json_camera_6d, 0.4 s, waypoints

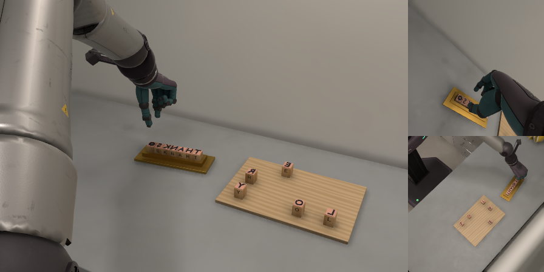R -121 -46 1024, 1 87 50, 33 -47 82, 18, tips 15 24 125, 15 70 126, 6 43 74, -10 40 66, -22 39 60. Base. Camera 589, -2 -87 -50
{"arm": {"position": [-0.121, -0.046, 1.024], "rotation": [-0.944, -0.158, 0.289, 0.329, -0.472, 0.818], "gripper": 0.018, "thumb": [0.015, 0.024, 0.125], "index": [0.015, 0.070, 0.126], "middle": [0.006, 0.043, 0.074], "ring": [-0.010, 0.040, 0.066], "little": [-0.022, 0.039, 0.060]}, "base": [0.000, 0.000, 0.000]}

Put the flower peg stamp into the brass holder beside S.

{"arm": {"position": [-0.066, -0.059, 0.954], "rotation": [-0.944, -0.147, 0.297, 0.330, -0.478, 0.814], "gripper": 0.017, "thumb": [0.015, 0.024, 0.125], "index": [0.015, 0.070, 0.126], "middle": [0.006, 0.043, 0.074], "ring": [-0.010, 0.040, 0.066], "little": [-0.021, 0.039, 0.059]}, "base": [0.000, 0.000, 0.000]}
